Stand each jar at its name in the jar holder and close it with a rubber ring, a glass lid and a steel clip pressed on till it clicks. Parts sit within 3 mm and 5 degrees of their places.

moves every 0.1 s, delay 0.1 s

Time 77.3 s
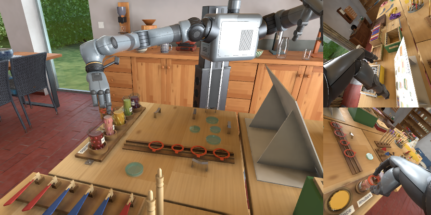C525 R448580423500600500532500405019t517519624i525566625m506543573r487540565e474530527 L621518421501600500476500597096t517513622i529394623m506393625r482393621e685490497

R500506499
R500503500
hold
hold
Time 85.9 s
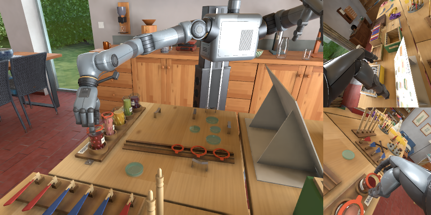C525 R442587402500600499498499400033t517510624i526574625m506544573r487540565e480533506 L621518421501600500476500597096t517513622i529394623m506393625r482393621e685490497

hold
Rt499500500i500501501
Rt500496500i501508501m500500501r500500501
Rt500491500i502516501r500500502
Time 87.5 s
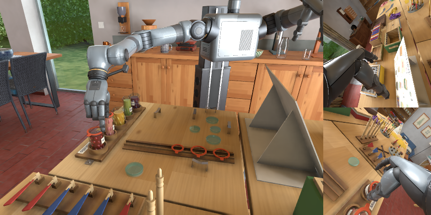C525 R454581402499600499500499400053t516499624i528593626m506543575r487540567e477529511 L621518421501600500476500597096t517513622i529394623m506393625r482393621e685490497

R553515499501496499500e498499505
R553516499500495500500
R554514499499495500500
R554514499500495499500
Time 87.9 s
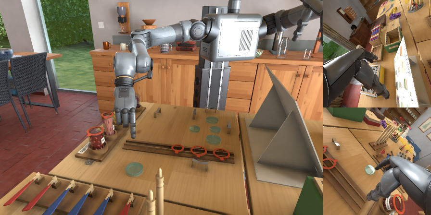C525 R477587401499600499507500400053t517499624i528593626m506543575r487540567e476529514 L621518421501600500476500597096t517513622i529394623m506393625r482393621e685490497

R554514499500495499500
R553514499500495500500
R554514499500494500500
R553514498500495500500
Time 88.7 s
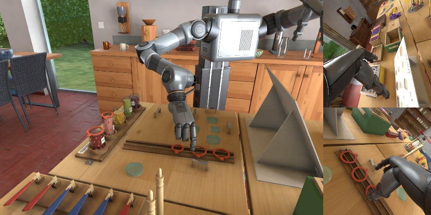C525 R523599399500600500521500402053t517499624i528593626m506543575r487540567e483543507 L621518421501600500476500597096t517513622i529394623m506393625r482393621e685490497

R524511500
R512508500
R504504500
hold
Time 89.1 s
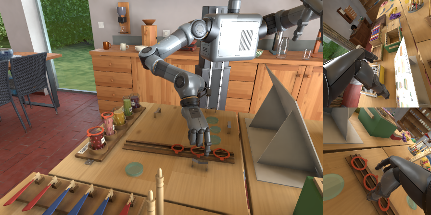C525 R532604399499600500522500403053t517499624i528593626m506543575r487540567e487549503 L621518421501600500476500597096t517513622i529394623m506393625r482393621e685490497

hold
hold
hold
R500504500499499500500t500503500i500498500
R500508501
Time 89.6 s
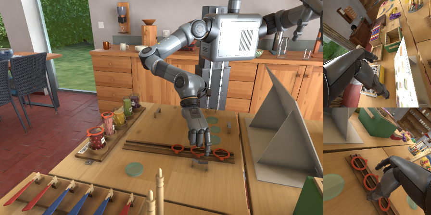C525 R532604399500600500523500403053t517499624i528593626m506543575r487540567e487549503 L621518421501600500476500597096t517513622i529394623m506393625r482393621e685490497

R500510501t500503500i500498500
R500509500t500503500i500498500
Rt500503500i500498500
Rt500503500i500498500
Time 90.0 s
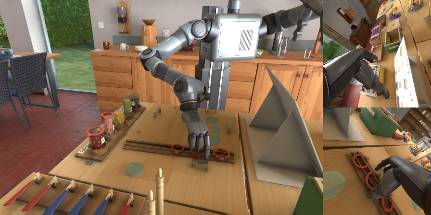C525 R532608399500600499523499403047t517503624i527590626m506543575r487540567e487551504 L621518421501600500476500597096t517513622i529394623m506393625r482393621e685490497

Rt500503500i500498500
Ri500497500
R500500500t500502500
Rt500502500i500498500
Ri500497500
Rt500502500
Ri500497500
Rt500502500i500497500
Ri500497500
R500499500t500502500i500496500
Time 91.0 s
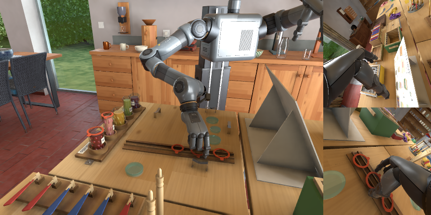C525 R532608399500600499523499403038t517509624i527582625m506543575r487540567e488551504 L621518421501600500476500597096t517513622i529394623m506393625r482393621e685490497

R500494500i500496500
R498488501t500502500i500495500
R493479504t500499500i500499500m500500499
R485473509500499500500r500500499
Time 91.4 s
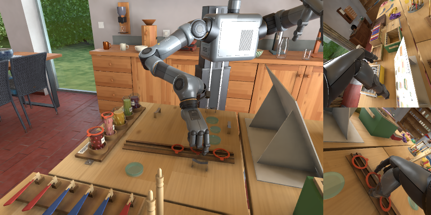C525 R531605399500600499523499403034t517510624i526578626m506543575r487540567e487550504 L621518421501600500476500597096t517513622i529394623m506393625r482393621e685490497

R473473515500498500500t500501499i500499499m500500498
R464476521501498500500
R459481524501497499500t500502500r500500499
R457485525501497499500i500498500
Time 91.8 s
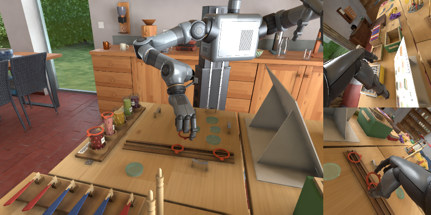C525 R519593406500600499526499403034t517510623i526578625m506544573r487540566e479539511 L621518421500600500476500597096t517513622i529394623m506393625r482393621e685490497

R457488525500497500500
R457489524500497501500
R456490524501497500500t500501500
R456491525501497500500
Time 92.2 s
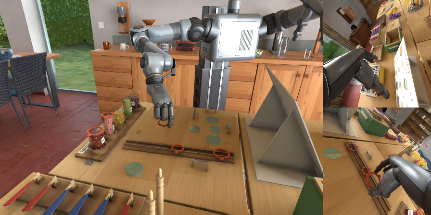C525 R500588417500600499531499405033t517511624i526577625m506543573r487540565e473526525 L621518421500600500476500597096t517513622i529394623m506393625r482393621e685490497

R455492525501497500500t500502500
R455492525501497500500i500499500
R455492525501497500500
R455492525500497501500
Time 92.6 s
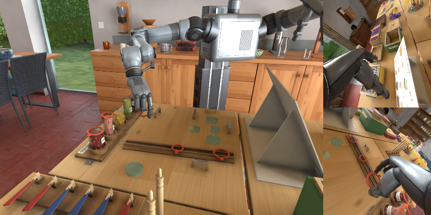C525 R481584428500600499535499406032t517512624i526576625m506543573r487540565e473528538 L621518421501600500476500597096t517513622i529394623m506393625r482393621e685490497

R455493525500497501500i500499500
R456494525501497500500
R460497523
R466501519501498500500t500501500i500499500
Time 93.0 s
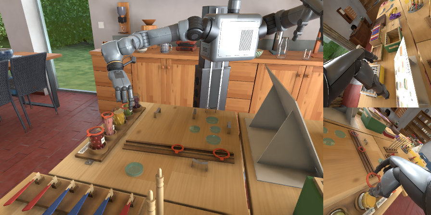C525 R462581439500600499539499408031t517512624i526576625m506543573r487540565e474532546 L621518421501600500476500597096t517513622i529394623m506393625r482393621e685490497

R476506513
R487509507e500500500
Rt500502500i500499500
R500502501
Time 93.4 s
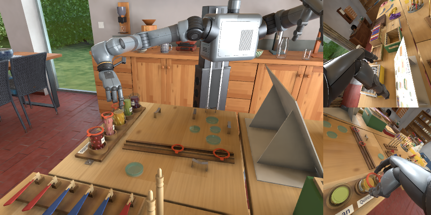C525 R454584445500600500541500409031t517512624i526575625m506543573r487540565e474534548 L621518421501600500476500597096t517513622i529394623m506393625r482393621e685490497

hold
R500500500i500498500
hold
hold
Rt500502500
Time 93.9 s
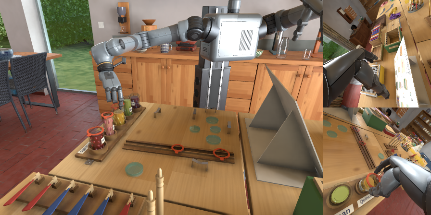C525 R454584445500600500541500409029t517513624i526574625m506543573r487540565e474534548 L621518421501600500476500597096t517513622i529394623m506393625r482393621e685490497

hold
Ri500499500
R501503500i500498500
R501506500
R500507500t500502500
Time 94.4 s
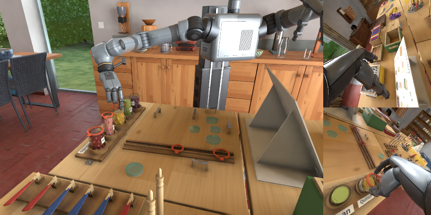C525 R454585444500600500541500409028t517514624i526573625m506543573r487540565e474534548 L621518421501600500476500597096t517513622i529394623m506393625r482393621e685490497

R500506500
hold
Rt500502500i500498500
hold
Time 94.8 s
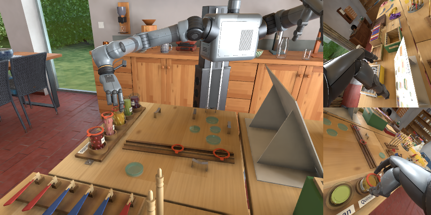C525 R454587444500600500541500409027t517515624i526573625m506543573r487540565e474535548 L621518421501600500476500597096t517513622i529394623m506393625r482393621e685490497

hold
hold
Rt500501500i500499500
Rt500499500i500501500
Rt500498500i500502500
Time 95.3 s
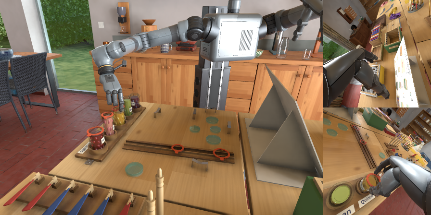C525 R454587444500600500541500409026t517515624i526572625m506543573r487540565e474535548 L621518421501600500476500597096t517513622i529394623m506393625r482393621e685490497

Rt500497500i500503500
Rt500497500i500503500
Rt500494500i501508500m500500501r500500501
Rt500489500i501513500
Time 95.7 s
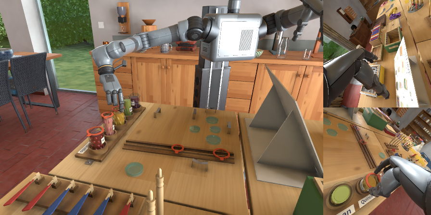C525 R454587444500600500541500409030t517513624i526575625m506543573r487540565e474535548 L621518421501600500476500597096t517513622i529394623m506393625r482393621e685490497

Rt500492500m500500501
Rt500497500r500500501
Rm500500501
hold
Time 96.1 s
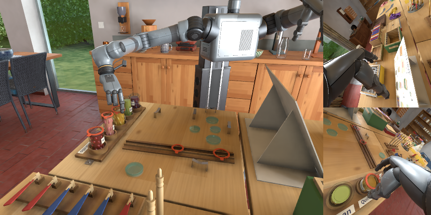C525 R454587444500600500541500409045t517504624i527587625m506543574r487540566e474535548 L621518421501600500476500597096t517513622i529394623m506393625r482393621e685490497

hold
R500499501
hold
hold
R500498500
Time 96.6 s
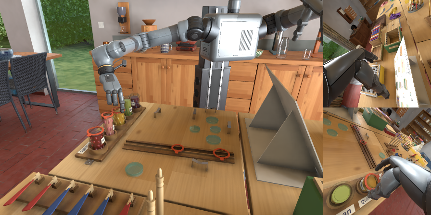C525 R454586445500600500541500409045t517504624i527588625m506543575r487540567e474535548 L621518421501600500476500597096t517513622i529394623m506393625r482393621e685490497

R500493500
R502487498
R514485491500501500500
R527487483500502500500
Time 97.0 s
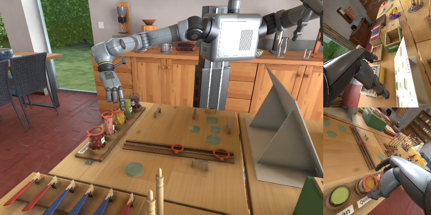C525 R455583444500600500540500408045t517504624i527588625m506543575r487540567e474534548 L621518421501600500476500597096t517513622i529394623m506393625r482393621e685490497

R536495476500502501500e497491489
R541503472500503500500e497490485
R544509470500504500500e498492483
R544511471499504500500e498490478
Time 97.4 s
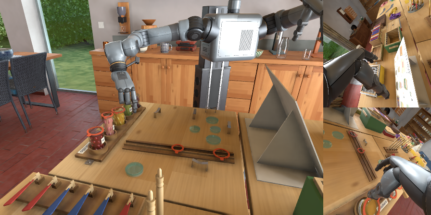C525 R470582433500600500536500407045t517504624i527588625m506543575r487540567e473530543 L621518421501600500476500597096t517513622i529394623m506393625r482393621e685490497

R543511471499504500500e499490475
R544512471499504500500e500489472
R544513471499504500500e502489468
R543514472500504500500
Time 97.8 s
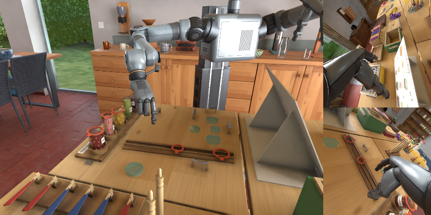C525 R489587420499600500531500405045t517505624i527588625m506543575r487540567e472526532 L621518421501600500475500597096t517513622i529394623m506393625r482393621e685490497

R542516471499504499500
R539519472499504499500
R535522476499504500500
R530525480
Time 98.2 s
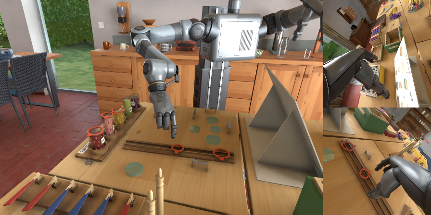C525 R507595408500600500525500403045t517505624i527588625m506543575r487540567e475526517 L621518421501600500476500597096t517513622i529394623m506393625r482393621e685490497

R519522488499501500500
R510517494
R503509499
R501503500
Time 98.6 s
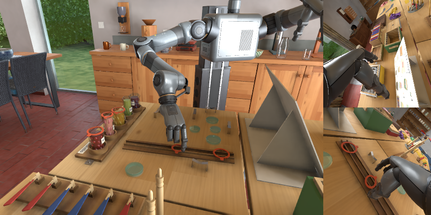C525 R513603403500600500523500403045t517505624i527588625m506543575r487540567e479538511 L621518421501600500476500597096t517513622i529394623m506393625r482393621e685490497

hold
hold
hold
R500504500500501500500t500502500i500496500
R500508500
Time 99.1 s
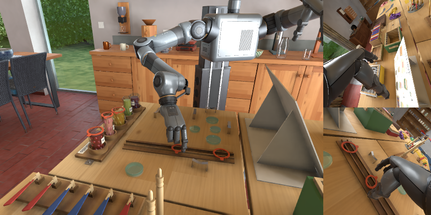C525 R513604403500600500523500403045t517505624i527588625m506543575r487540567e480539511 L621518421501600500476500597096t517513622i529394623m506393625r482393621e685490497

R500510500t500502500i500496500
R500508500t500502500i500496500
R500505500t500502500i500496500
Ri500495500
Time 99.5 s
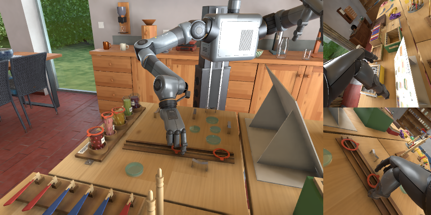C525 R513607403500600500522500403040t517507624i527583625m506543575r487540567e480541511 L621518421501600500476500597096t517513622i529394623m506393625r482393621e685490497

Rt500502500i500495500
Rt500502500i500495500
Rt500502500i500494500
Rt500503500i500494500
